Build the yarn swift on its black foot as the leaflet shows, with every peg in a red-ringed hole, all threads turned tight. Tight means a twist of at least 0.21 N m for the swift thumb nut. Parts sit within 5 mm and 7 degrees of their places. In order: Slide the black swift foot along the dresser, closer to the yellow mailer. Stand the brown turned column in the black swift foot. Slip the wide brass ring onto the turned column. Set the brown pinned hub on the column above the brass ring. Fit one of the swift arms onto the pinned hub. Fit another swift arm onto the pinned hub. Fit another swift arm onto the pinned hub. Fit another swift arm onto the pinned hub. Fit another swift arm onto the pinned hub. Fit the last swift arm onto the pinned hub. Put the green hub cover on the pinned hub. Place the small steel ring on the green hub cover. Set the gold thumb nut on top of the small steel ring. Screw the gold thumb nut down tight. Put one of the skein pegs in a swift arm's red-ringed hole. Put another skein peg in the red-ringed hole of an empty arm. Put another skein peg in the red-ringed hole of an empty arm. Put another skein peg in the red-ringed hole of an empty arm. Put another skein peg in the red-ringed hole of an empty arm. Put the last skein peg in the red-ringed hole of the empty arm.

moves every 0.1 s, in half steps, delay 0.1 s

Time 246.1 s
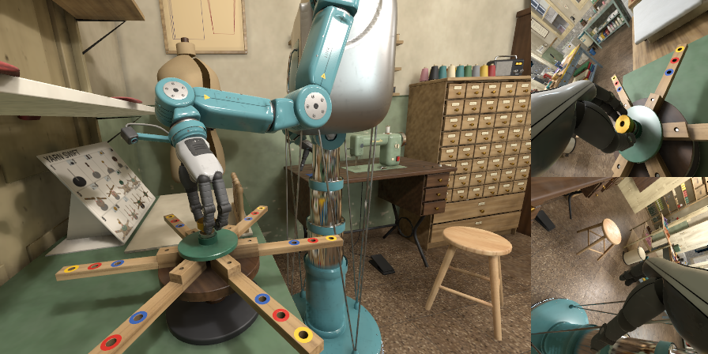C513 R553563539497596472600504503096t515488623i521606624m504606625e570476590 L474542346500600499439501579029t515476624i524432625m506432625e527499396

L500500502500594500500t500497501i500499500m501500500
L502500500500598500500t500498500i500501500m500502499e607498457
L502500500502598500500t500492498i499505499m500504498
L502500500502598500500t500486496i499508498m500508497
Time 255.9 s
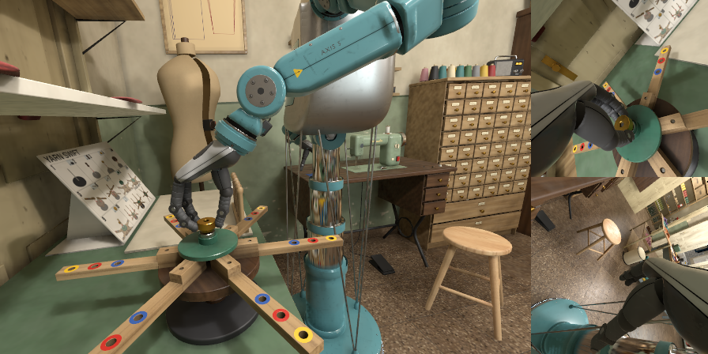C513 R553563539497596472600504503096t515488623i521606624m504606625e570476590 L474542347500600500600500499023t515472624i524435625m507433625e562461348

L500500498500492500500t500501500i500499500m500499500
L500500500500476500500t500502500i500498500m500498500
L500500500500450500500t500502500i500498500m500498500
L500500498500426500500t500506500i500493500m500493500
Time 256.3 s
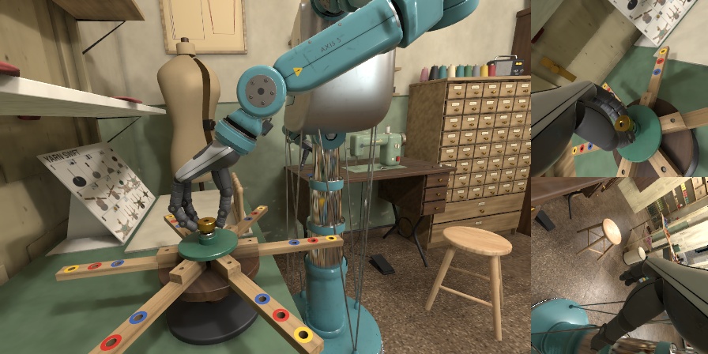C513 R553563539497596472600504503096t515488623i521606624m504606625e570476590 L474542347501600500600499508028t516474625i524432626m507431626e565467352

L500500498498412500500i500493500
L498498500498404500500m500497500
L496498500498400500500i500499500
L496498500498400500500t499501500
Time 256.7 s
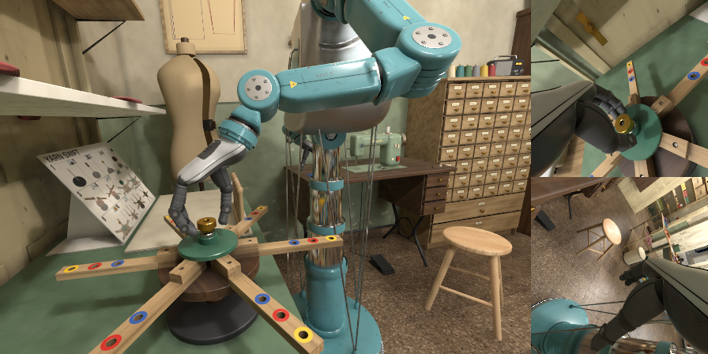C513 R553563539497596472600504503096t515488623i521606624m504606625e570476590 L474542346500600501574499567039t516480625i524425626m507425626e564489373

L498500502498400500500e425562582
L498500502498400500500
L498500500498400498500
L498500500498400498500
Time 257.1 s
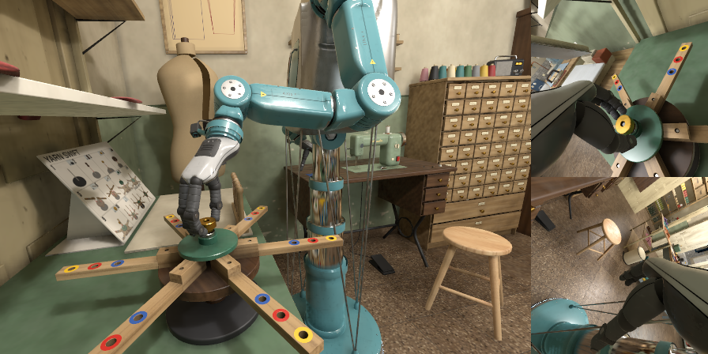C513 R553563539497596472600504503096t515488623i521606624m504606625e570476590 L474542346499600500510500599039t515480625i524426626m507426625e546500390

L498500500498400498500e393502539
L498500500500402500500
L498500500500420500500
L498500502500446498500
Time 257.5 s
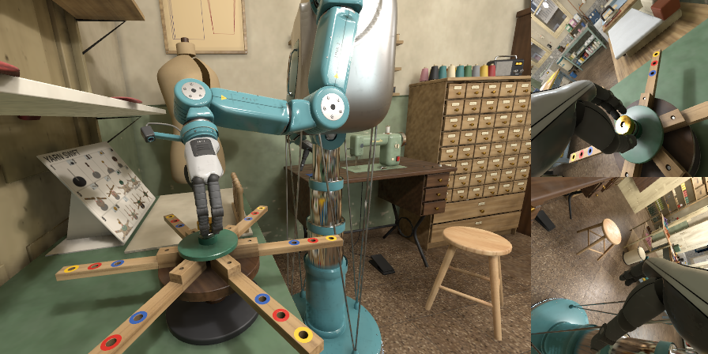C513 R553564539497596472600504503096t515488623i521606624m504606625e570476590 L474542346499600500449500586039t515480625i524426626m507426625e530500396

L498500500500470498500
hold
hold
L500500500
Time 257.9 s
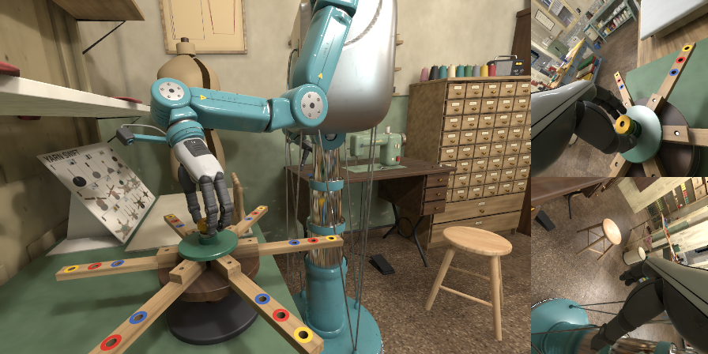C513 R553563539497596472600504503096t515488623i521606624m504606625e570476590 L474542347500600500428500569039t515480625i524426626m507426625e521497397

hold
Lt500495500i500506500m500505500
L500500500500504500500t500494500
L500500500500508500500i500507500m500506500
L500500500500514500500t500495500i500507500m500506500
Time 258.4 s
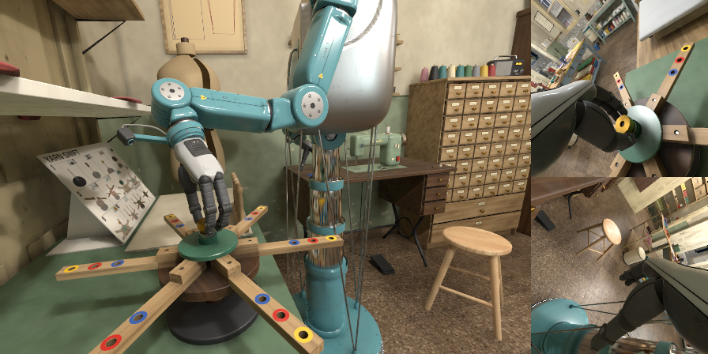C513 R553563539497596472600504503096t515488623i521606624m504606625e570476590 L474542347500600500430500571029t515475625i524432626m507431626e522498397

L500500500500530500500t500495500i500507500m500506500
L502500500500562500500t500499500i499503500m500501500
L500500500500586500500t500494498i499504498m499502498e595514473
L502502502500596500500t501488496i499506497m499505497
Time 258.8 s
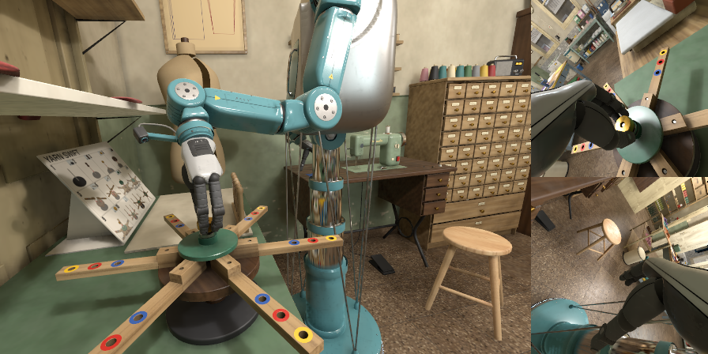C513 R553564539497596472600504503096t515488623i521606624m504606625e570476590 L474542346500600499456501590026t516475625i524435626m507433626e529500396

L502502500502598500500t501483495i499509497m500507497
L502500500502598500500t500484496
L502498500500598500500e596466433
L502498500500598500500
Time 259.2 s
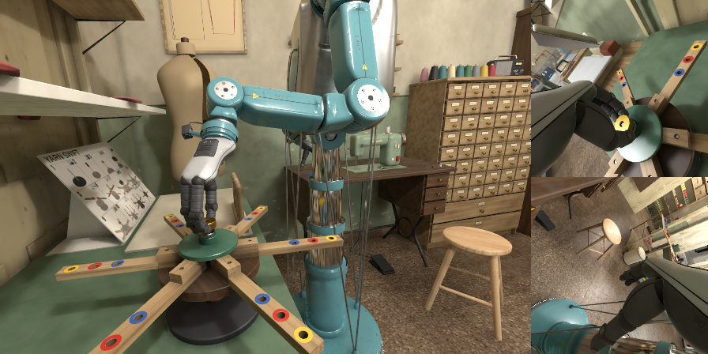C513 R553564539497596472600504503096t515488623i521606624m504606625e570476590 L474542347501600500525500597023t516472624i525435625m507434625e550499387

L502500498502598500500
L502500498502598500500
L502500498502598500500
L502500500502598500500e510382390
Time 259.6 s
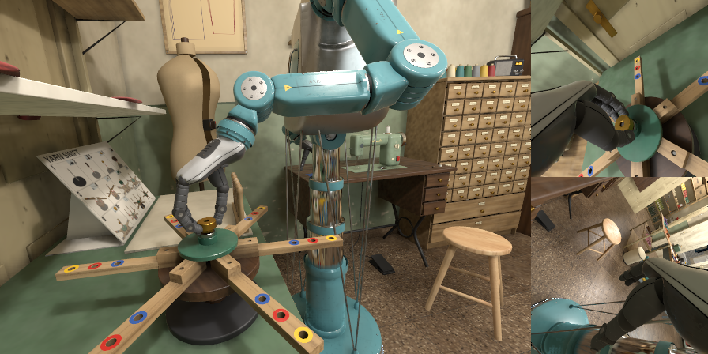C513 R553564539497596472600504503096t515488623i521606624m504606625e570476590 L474542347501600499588500548023t516472624i525435626m507433625e567482365

L502500500502588502500
L502500498502566502500
L500498496502542500500t501492498i499505499m500505499
L500498496502522498500t500499500i500501500m500501500
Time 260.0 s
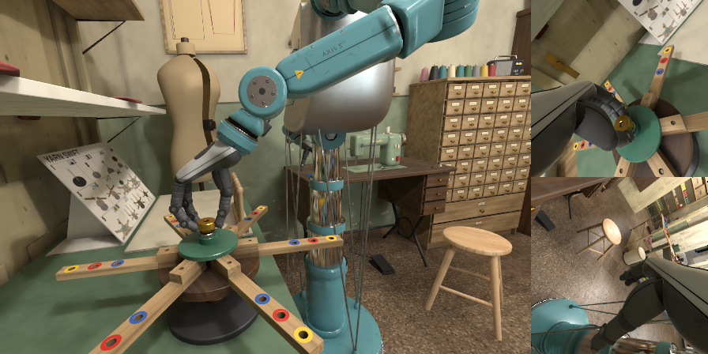C513 R553564539497596472600504503096t515488623i521606624m504606625e570476590 L474542347500600499600500502023t515472624i525435626m507433625e564463350

L500500498500506500500t500501500i500499500m500499500
L500500500500492500500t500501500i500498500m500498500
L500500500500474500500t500501500i500498500m500497500
L500500500500446500500t500502500i500497500m500497500
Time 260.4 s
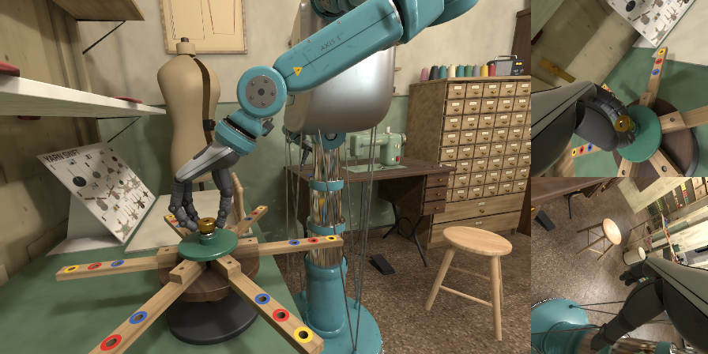C513 R553563539497596472600504503096t515488623i521606624m504606625e570476590 L474542347500600500600500504028t515474624i525433626m507431625e563462349

L500500500500424500500t500506500i500493500m500494500
L500498498498410500500i499494500
L498498498498404500500m500498500
L496500500498400500500
